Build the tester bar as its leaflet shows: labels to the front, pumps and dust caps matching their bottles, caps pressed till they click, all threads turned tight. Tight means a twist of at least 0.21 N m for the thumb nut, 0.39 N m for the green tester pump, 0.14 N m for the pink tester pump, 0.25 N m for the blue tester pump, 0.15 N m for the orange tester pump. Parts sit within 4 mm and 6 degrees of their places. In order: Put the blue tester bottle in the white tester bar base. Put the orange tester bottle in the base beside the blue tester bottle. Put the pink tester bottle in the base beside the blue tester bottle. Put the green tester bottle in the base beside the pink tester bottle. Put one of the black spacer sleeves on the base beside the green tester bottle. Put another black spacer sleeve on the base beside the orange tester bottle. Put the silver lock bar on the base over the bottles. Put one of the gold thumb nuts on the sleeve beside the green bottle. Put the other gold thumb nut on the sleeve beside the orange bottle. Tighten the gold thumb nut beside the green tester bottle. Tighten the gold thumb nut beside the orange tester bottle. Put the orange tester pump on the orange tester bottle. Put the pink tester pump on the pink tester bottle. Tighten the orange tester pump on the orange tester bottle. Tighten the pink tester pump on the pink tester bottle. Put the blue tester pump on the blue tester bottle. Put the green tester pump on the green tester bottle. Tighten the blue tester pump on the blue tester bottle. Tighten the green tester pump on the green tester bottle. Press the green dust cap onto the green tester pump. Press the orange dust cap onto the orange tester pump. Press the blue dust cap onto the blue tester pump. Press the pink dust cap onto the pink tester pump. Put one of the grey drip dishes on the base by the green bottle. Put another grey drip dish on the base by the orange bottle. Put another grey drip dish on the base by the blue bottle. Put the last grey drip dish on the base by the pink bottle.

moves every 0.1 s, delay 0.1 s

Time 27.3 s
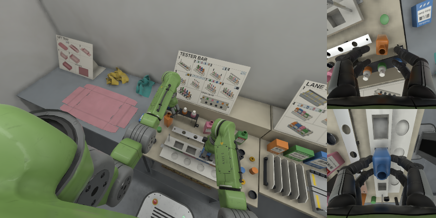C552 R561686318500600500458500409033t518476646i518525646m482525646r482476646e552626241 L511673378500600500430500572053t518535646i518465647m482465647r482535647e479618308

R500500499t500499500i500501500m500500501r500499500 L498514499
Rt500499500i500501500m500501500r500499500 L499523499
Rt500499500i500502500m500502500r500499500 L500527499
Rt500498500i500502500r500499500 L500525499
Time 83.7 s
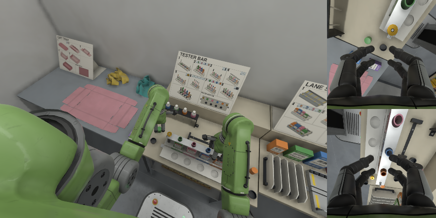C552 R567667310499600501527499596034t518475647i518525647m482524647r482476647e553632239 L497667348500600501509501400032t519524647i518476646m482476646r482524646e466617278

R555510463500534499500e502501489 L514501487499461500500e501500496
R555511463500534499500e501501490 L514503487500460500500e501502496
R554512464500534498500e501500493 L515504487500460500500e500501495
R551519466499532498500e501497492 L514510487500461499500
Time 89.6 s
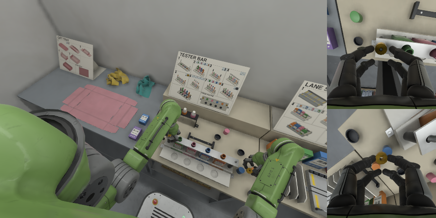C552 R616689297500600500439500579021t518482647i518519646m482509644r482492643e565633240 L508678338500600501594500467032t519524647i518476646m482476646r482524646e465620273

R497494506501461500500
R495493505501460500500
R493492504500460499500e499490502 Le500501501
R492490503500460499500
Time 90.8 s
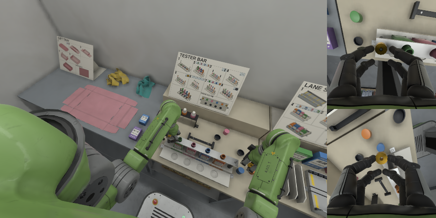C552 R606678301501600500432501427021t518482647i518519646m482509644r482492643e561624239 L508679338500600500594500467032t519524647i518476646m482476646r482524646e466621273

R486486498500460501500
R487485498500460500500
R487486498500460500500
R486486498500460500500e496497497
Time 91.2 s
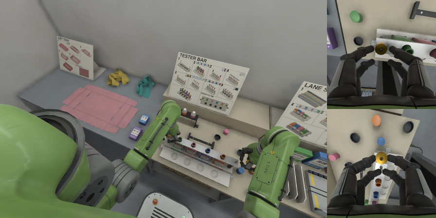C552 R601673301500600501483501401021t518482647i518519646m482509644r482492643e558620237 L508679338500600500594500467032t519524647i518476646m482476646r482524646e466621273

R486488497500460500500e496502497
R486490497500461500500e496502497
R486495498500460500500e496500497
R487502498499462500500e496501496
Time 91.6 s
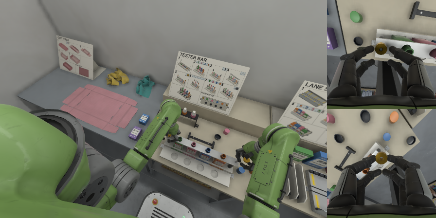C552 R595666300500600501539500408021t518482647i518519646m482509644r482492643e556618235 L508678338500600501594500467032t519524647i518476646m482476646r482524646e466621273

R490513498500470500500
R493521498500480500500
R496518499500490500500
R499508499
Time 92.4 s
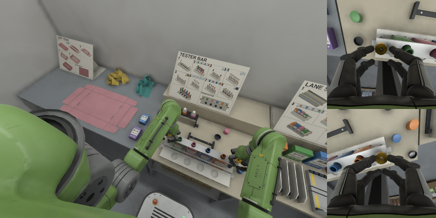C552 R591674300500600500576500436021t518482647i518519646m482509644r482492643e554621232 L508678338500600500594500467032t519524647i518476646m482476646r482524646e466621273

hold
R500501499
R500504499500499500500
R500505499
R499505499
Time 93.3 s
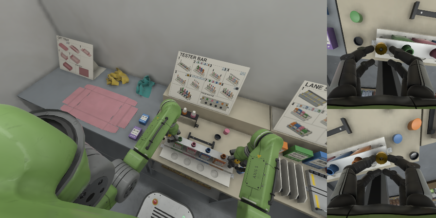C552 R591677300500600500577500436021t518482647i518519646m482509644r482492643e554622232 L508678338500600501594500467032t519524647i518476646m482476646r482524646e466621273

R500503499
hold
hold
R499500500500502500500t500508497 L499500499500502500500t500496499i500503500m500502500r500498500
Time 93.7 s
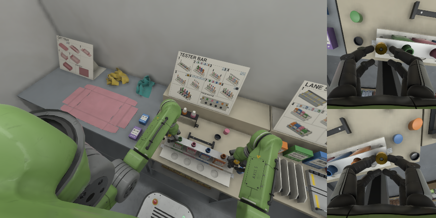C552 R591678300500600500577500436021t518482647i518519646m482509644r482492643e554623232 L508678338500600501594500467032t519524647i518476646m482476646r482524646e466621273

R499500500500505500500 L499500500500505500500t500494499i500505500m500505500r500496500
R498500500500512500500m500499499 L498499501500513500500t500495500
R497500501500522500500t500509497i500487496m500498499r500502499 L496499501500524500500t500496500i500501500m500505500r500496500
R496500503500536500500m500497499 L495499503500539500500t500501500m500504500r500496500
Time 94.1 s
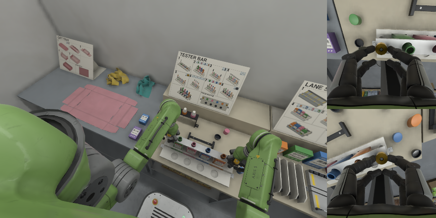C552 R590678300500600500568500427021t518482646i518519646m482508643r482492643e554623232 L508678338500600500589500455025t519520647i518478647m482480646r482521646e466621274

R496500505500547500500t501510497i500486496m500497499r500503499 L494500504500551500500t500495498i500508497m500506498r500494498
R497500507500552500500 L494500506501556500500t500485494i500522491m500519491r500481492
R498500507500553500500i500487496m500499500 L495500507501557500500t500476489i500535483m500531483r500470484
R500500507500554500500t500509497i500488496m500501500r500501500 L497499508500558500500t500475488i500536481m500528484r500472484
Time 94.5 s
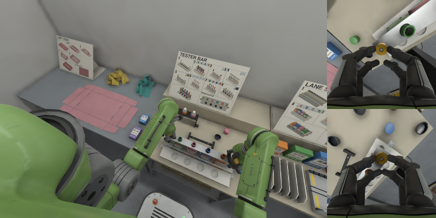C552 R589678303500600500509500400021t519482647i518519647m482507643r482494643e555626234 L506678340501600501537500407021t519518646i518481646m482493642r482508642e466623274

R502500507500554501500t500507498i500490497m500502501r500498501 L499499509500558501500i500534483m500519490r500480490
R503500506500553501500t500506498i500492498m500503501r500496501 L502499508501557500500t500477490i500532485m500516492r500483492
R504500505500554500500t500505498i500494498m500504501r500496501 L503499508501558500500t500478491i500530487m500515493r500484493
R506500505500553500500m500504501r500496501 L505499507500558500500t500480491i500528487m500514493r500486493
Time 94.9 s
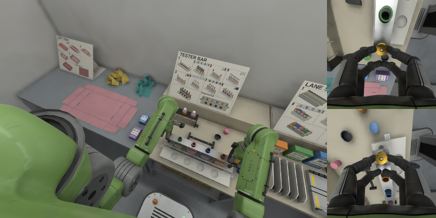C552 R590678306500600500437500423022t519482647i518519647m482510644r482491644e557630238 L506678344500600500456500410020t519517646i518482646m482495641r482506642e467626277

R507500504500553500500m500502501r500498501 L507499506500557500500t500482492i500526489m500511495r500489494
R507500502500554500500t500509497i500490497m500496499r500503499 L508499504501558500500t500484494i500522491m500508497r500492496
R507500500500554500500t500512495i500484494m500490496r500509496 L509499503501558500500t500485494i500520492m500506497r500494497
R508500499500553500500t500513495i500483494m500490496r500510496 L509499501501558500500t499486495i500518493m500505498r500495498
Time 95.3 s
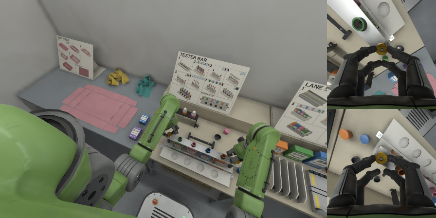C552 R593678308500600500401500489021t518482647i518519646m482510644r482490644e558632240 L508678346500600500404500472020t519518646i518482646m482495642r482506642e469628281

R508500497500553500500i500485494m500494497r500506497 L509500499500557500500t499487495i500516494m500504498r500497498
R507500496500554500500t500511496i500486495m500497499r500503499 L509500497500557500500t499488496i500515495m500503499r500497499
R506500495500554500500i500487495m500498499r500502499 L509499495501557500500t500489496i500514495m500502499r500498499
R505500493500553500500t500510497i500487496m500499500r500501500 L508499494501558500500
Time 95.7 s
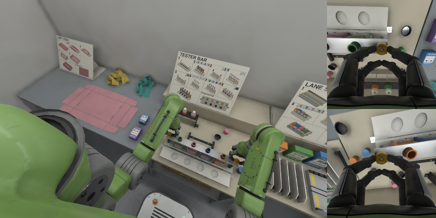C552 R597678307500600500421500561021t518482646i518519646m482507643r482494642e560635242 L512678346500600500414500552021t518518647i518482646m482494642r482507643e471631282

R504500492500553500500i500488496 L506500492500558500500i500513495m500501499r500498499
R503500492500554500500t500509497m500499500r500501500 L505500491500558500500m500501500r500499500
R501500491500554500500i500489497m500501500r500500499 L503500490500558500500i500513496
R499500491500553500500t501508497i500491497r500499500 L501500490500557500500
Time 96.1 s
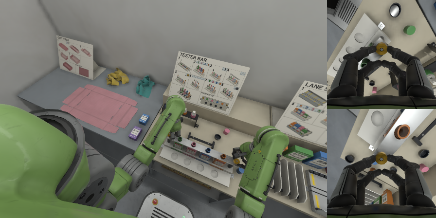C552 R598678304500600500486500599021t518482647i518519646m482507643r482493643e560638241 L514678343500600501481499598021t519518646i518481646m482494642r482508643e472633282

R498500491500553500500t501507498m500502501r500498501 L499500490500557500500
R497500492500553500500e497502495 L497500490500558500500t500490496
R495500493500553500500t500508497i500489496m500499500r500501500e497500494 L496500491500558500500t500491497i500513496m500500499r500499500
R493500493500553500500i500490497m500500499r500501500 L494500492500558500500i500512496m500499500r500500499
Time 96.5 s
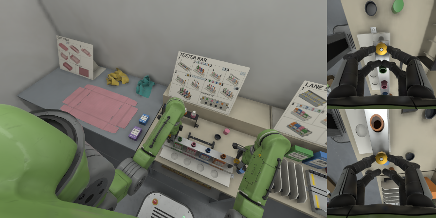C552 R597679300500600500559500581021t519482647i518519646m482509644r482492644e559640238 L513678339500600501560500580021t519518646i518481647m482494643r482508643e470637279

R493500494500552500500i500491498r500500499 L493500493500556500500t499492497
R494500496500544500500t500506498i500491497m500501500r500499500 L493500495500547500500r500501500
R495500498500533500500t500507497i500489496m500499500r500500499 L494500497500536500500t499491497i501513496m500501500r500499500
R497500498500519500500t500509497i500486495m500497499r500503499e500501500 L497500498500520500500t500490496i501514495m500502499r500498499e500507501
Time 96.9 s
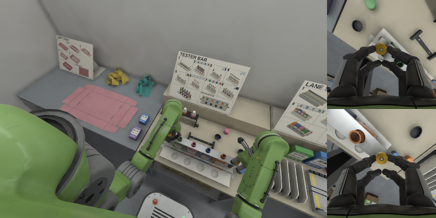C552 R595678298500600500597500526021t518482646i518520647m482509643r482492643e558642236 L511678338500600501598499520021t518518646i518481647m482493643r482508643e469639277

Rt500511496i500485495m500496498r500505498 Li501515495
Rt500512496i500483494m500494498r500506498 L500500498500501500500
Rm500495498 Li501515495
Ri500484495m500496499r500503499
Rt501510496i500486495m500498499r500502499
Rt500505499i500493498m500499500r500501500 Lt500495499i500508498r500499500
R500499499t499500500i500499500m500499500r500501500 L500499499t499500500i500501500m500501500r500499500
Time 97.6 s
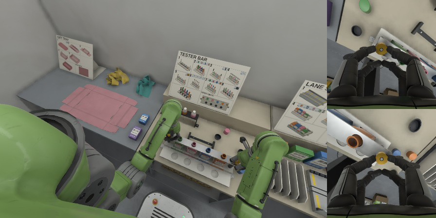C552 R594678298500600500599500516021t518482646i518519646m482507643r482494643e557642236 L510677337500600501600500508021t519518646i518481647m482493642r482507642e469641277

R501499500500493501500t500499500i500501500m500501500r500499500 L501499499500493500500t500501500i500499500m500499500r500501500
R503499500500481501500t500499500i500501500m500502500r500499500 L503500499500481500500t500502500i500499500m500498500r500502500
R505499501500466500500t500498500i500502500m500502500r500498500 L505499500500467500500i500498500m500497500r500503500
R507498503500453499500t500498500i500502500m500503500r500497500 L506498502500454500500t500503499i500497499m500496500r500503500
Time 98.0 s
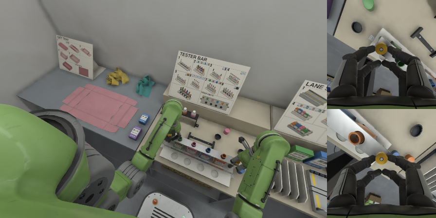C552 R595678299499600500594501533025t518480647i518521647m482509643r482493643e558641236 L511677337500600501597500526025t519520647i518479647m482492642r482509642e469640277

R506498505500445500500t500497499i500503499m500503500r500496500e504489505 L506498504500445499500t500502499r500503500
R505498506500443500500t500497499r500497500 L506498506500443499500t500501500i500498500e504493506
R504497507501442500500t500499500i500500499m500506501r500494501 L504498508500443499500i500501500m500494501r500505501
R502498508501442500500i500499500m500508502r500491502 L503499508500443500500m500492503r500507503
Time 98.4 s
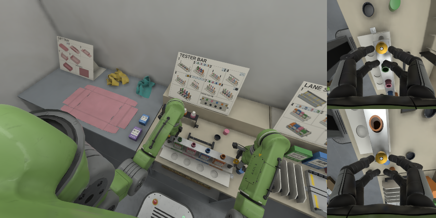C552 R598679301500600499544501590031t518477646i518524646m482512643r482489643e559639238 L514679340500600500551499586030t519522646i518476647m482489642r482512643e470638279

R500497508501442500500m500508503r500491503 L501498508500442500500m500491503r500508503
R498498508500442500500i500499501m500506502r500493502 L499498508500442499500t500501500m500493503r500507503
R496498507500442499500m500504502r500496502 L496499507500443499500
R494499507501442500500m500503501r500497501 L495499507500443500500r500503501
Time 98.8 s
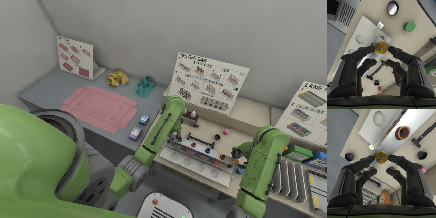C552 R598678305500600499462500592030t518477647i518523646m482520646r482480646e560636240 L514678343500600500471500596029t519522647i518477647m482479646r482520646e471635281

R493499506501442500500 L494499506500443500500
R492499504500442500500 L493499505500443499500m500499500
R491499502500443500500 L491500503500443499500
R490500501501442500500e498497499 L490500501500443500500e497496499
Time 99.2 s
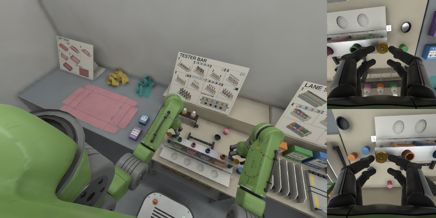C552 R595678307500600499406500533029t518477647i518523647m482522647r482478646e559633241 L512678346500600500410500543029t519523646i518477647m482478646r482522646e471631282

R490500499501442500500 L490499500500443500500
R491499497500442500500 L491499499500442500500
R492499495500443500500 L492500496500443499500
R492499493500442500500 L492499494500443499500
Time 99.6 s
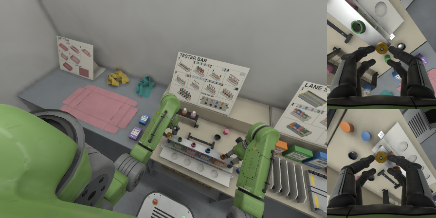C552 R591678307500600499412500453029t518477647i518523647m482522647r482478646e558631240 L508678346500600500407500462029t519523646i518477647m482478646r482522646e470629281

R493499492501442500500 L493499493500443500500
R495499491501442500500 L494499492499443500500
R498500490500442500500e498497495 L496500491499443500500e496495492
R499501490500442500500 L498500490500442500500
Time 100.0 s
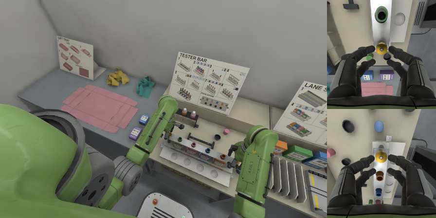C552 R589678304500600500476500403029t518477647i518523647m482522647r482478646e556628236 L506678344500600500464500407029t519523647i518477647m482478646r482522646e467625278

R501501491500442500500 L500501490500442500500
R502501491500442500500 L502501490500443499500
R504501491500442500500 L503501491500443499500
R506501492500442500500 L505501492500443500500
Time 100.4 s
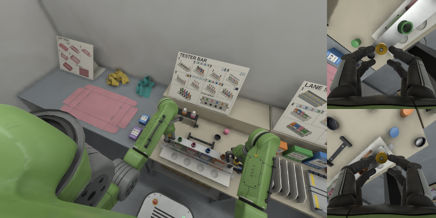C552 R590678301500600500556500417029t518477647i518523647m482522647r482478647e555626233 L506679340501600500545500411029t519523647i518477647m482478646r482522646e466622274

R507501494500448500500 L505501494500449500500
R506500496501458500500 L505500495500458500500e501498499
R504500497500472500500 L503500497500472500500e501503500
R501499499500487500500 L502499499500487499500
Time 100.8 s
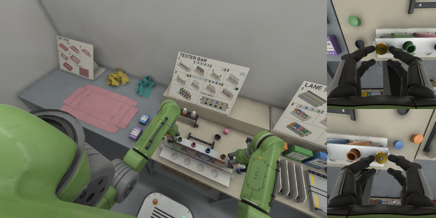C552 R593679299500600500596500472029t518477647i518523647m482522647r482478646e554623232 L508679338500600501591500459029t519523647i518477647m482478646r482522646e465619273

L500500499
L499499499500500500500
hold
hold
R499500499500502500500t501505500i500495500m500495500r500505500 L500500499500502500500t500495500i500505500m500505500r500495500
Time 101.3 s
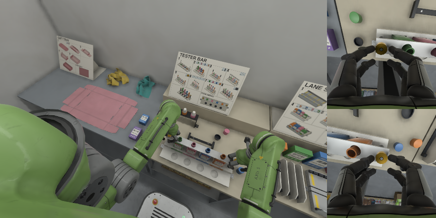C552 R593679299500600500598500478029t518477647i518523647m482522647r482478647e555622232 L508679338500600500594500465029t519523647i518477647m482478646r482522646e466620273

R499500499500505500500 L499500500500505500500
R498500500500514500500t500505500i500495500m500495500r500505500 L498500500500514500500t500495500i500501500
R496499501500524500500t500505498i500491497m500493498r500506498 L497499501500524500500t500496499i500507498m500505498r500494498
R494499502500539500500t500515494i500478491m500481492r500518492 L495499503500538500500t500487494i500521491m500518492r500482492
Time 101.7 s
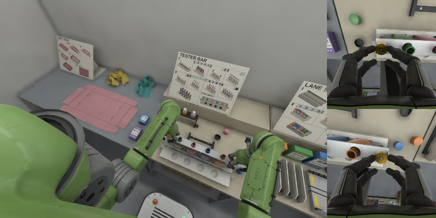C552 R592679299500600500595500469025t519480647i518521647m482518647r482482647e555623232 L508679338500600500590500456024t519519647i518479647m482482646r482518646e466620273

R494500504500551500500t500521490i500469484m500473486r500527486 L494500505500550500500t500479490i500533484m500528485r500471485
R494500506500557500500t500518492i500473487m500481490r500519491 L495500507500556500500t500481491i500531485m500523488r500477488
R495499507500558500500t500518493i500475489m500489495r500512495e501499504 L496499508500558500500t500480492m500515493r500485493e503512506
R497499508500558500500t500516494i500477491m500491496r500509497e502498505 L498499508501558500500t500482492i500528488m500513494r500487494e502508505
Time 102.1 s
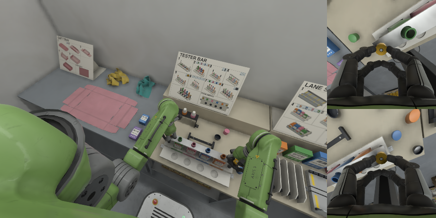C552 R590679301500600500555500417020t518482646i518518646m482505641r482494641e555626233 L506679340500600500544500410019t519517646i518481646m482494641r482505641e466622274

R498499508500558500500t500515494i500478491m500492497r500508497 L500499508501557500500t500483493i500526489m500512495r500488495
R500499508500559500500t500514495i500480493m500493498r500506498 L502499508500557500500t500484494i500524491m500510496r500490496
R502499508500559500500t500512495i500482493m500495498r500504498 L504499508500558500500t500485494i500522491m500508496r500492496
R504499507500558500500t500511496i500484495m500497499r500502499 L506499507501558500500t500487495i500520492m500507497r500494497
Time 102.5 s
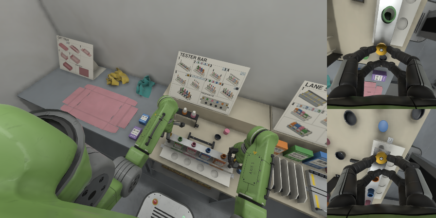C552 R589678304500600500475500403020t518482646i518518646m482506643r482494642e556626236 L506678344500600500464500407020t519517646i518482646m482494642r482505642e467625277

R505500506500558500500t501509497i500487496m500499500r500501500 L507500505501557500500t500488496i500517494m500504499r500496499
R507500504500558500500t501508497i500488496m500501500r500499500 L508500504500557500500t499489496i500514495m500502499r500498499
R508500503500558500500t501508498i500489497m500502501r500498501 L509500502500557500500t499490497i500513496m500501500r500499500
R509500501500558500500t500507498i500491497m500502501r500498501 L510500500500557500500t500491497i500511496m500501500r500500499
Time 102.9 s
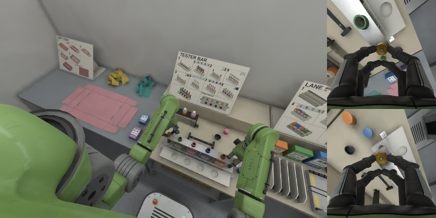C552 R592678307500600500411500454021t518481647i518518647m482507643r482493643e558630239 L508678346500600500407500464020t519518647i518482646m482493643r482506643e470627281

R509500499500558500500m500502501r500498501 L510500498501558500500t500491497i500510497m500500501r500501500
R509500497500558500500m500502501r500498501 L509500496501558500500t500492497i500509497m500499500r500501500
R508500496500558500500t500506498i500492498m500503501r500497501 L508500495500557500500
R507500494500558500500t500505499i500493498m500503501r500497501 L508500493500557500500m500499500r500501501
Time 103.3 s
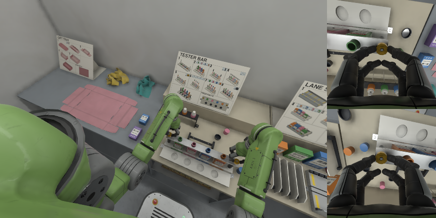C552 R595678307500600500406500535022t518481647i518519647m482509644r482491644e559633241 L512678346500600500410500544021t519519647i518482646m482492643r482507643e471630282

R506500492500558501500i500494498r500497501 L506500492500557500500i500510497
R504500491500558501500 L505500491500557499500t500490496i500512496m500502499r500498499
R503500491500558500500m500501500 L503500490500558500500t500489496i500513496m500503499r500496498
R501500490499558500500m500502500r500499500 L501500490500558500500
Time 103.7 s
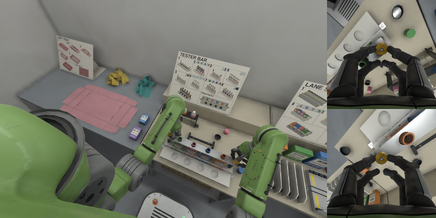C552 R598678305500600500463499593022t518481647i518519647m482511645r482488645e560636240 L514679343500600500471500596021t519519646i518481647m482492643r482508643e472632281

R499500490499558500500t500504498i500495498r500499500 L499500490500558500500t499489496i500514495m500503499r500497499
R497500491500558500500 L497500490500557500500
R496500491500558500500i500493498 L496500491500557500500t499490497m500502499r500498499
R494499492500558500500t501508498i500489497m500495499r500504499 L494500492500557500500t500491497i500513496m500501500r500499500
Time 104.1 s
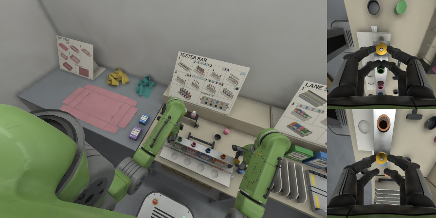C552 R598678301500600500544500590022t518481647i518519647m482513645r482487645e559640238 L514679340500600500552500586021t519518646i518481647m482493643r482507643e470635279

R493499494500556500500t501511496i500484494m500490496r500510496 L493500493500556500500
R493500496500548500500t500514494i500479492m500486494r500514494 L493500495500547500500t500493497i500512496m500499500r500501500
R495500497500536500500t500512495i500482493m500492496r500508496 L494500497500536500500t500494498i500511497m500498501r500502501
R497499498500520500500t500510496i500486495m500499499r500502499 L497500498500520500500i500509497m500497501r500503501
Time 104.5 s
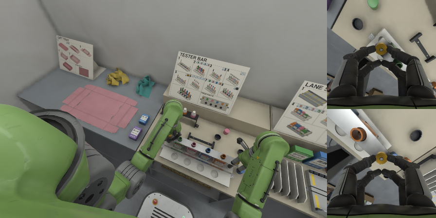C552 R595679299500600500595500533021t518482647i518519647m482506643r482493643e558643236 L511679338500600501597500526021t519518646i518481647m482493643r482507643e469638277

Rt500508497i500487496m500501500r500499500 Li500510497m500498501r500502501
R500499499500501500500i500488497m500501501r500499501 L500500498500501500500r500501500
Lm500501500r500499500e503511505
Rt500510497i500487496m500498500r500502500 Li501511496
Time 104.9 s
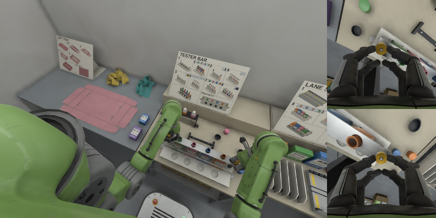C552 R595678298500600500599500515021t518482647i518519647m482507643r482493643e557643236 L510679337500600501600500508021t519518646i518480647m482491644r482509644e468639276

Lm500501499
Rt500507497i500490496m500499499r500501499 Lt499495498i500509497
Rt500502499i500497499m500500499r500500499 L500499499t500498500i500503500m500499500
R500499499500498500500t500499500i500501500m500501500r500499500 L500499499500498500500t500501500i500499500r500501500
R501499499500488500500t500499500i500501500m500502501r500498501 L502499499500487500500t500501500i500499500m500498501r500502500
R503499500500474500500t500498500i500502500m500503501r500497501 L504500499499474500500t500502500i500498500m500497501r500503500
R506499502500459500500t500498500i500502500m500504501r500496501 L506499501500460500500t500503500i500498500m500496501r500504501
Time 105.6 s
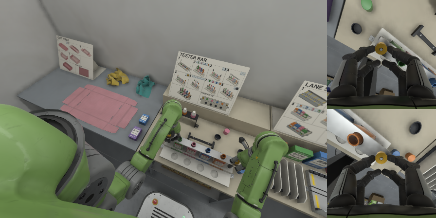C552 R595678298500600500596500527025t518480647i518521647m482508643r482491643e557643236 L511679337500600500598500520025t519519647i518478647m482490644r482509644e468639277

R507499504500448500500t500496500i500504500m500504500r500496500 L506498504500449500500t500504500i500497500m500496500r500504500
R506498506500443500500i500503500m500503500r500497500 L506498505500444500500t500502500m500497500
R504498507500442500500t500499500i500501500m500507501r500494501 L505498506500443499500i500499500m500494501r500506501
R503498507500443500500t500501500m500508502r500492502 L503498507500443500500i500501500m500493502r500507502
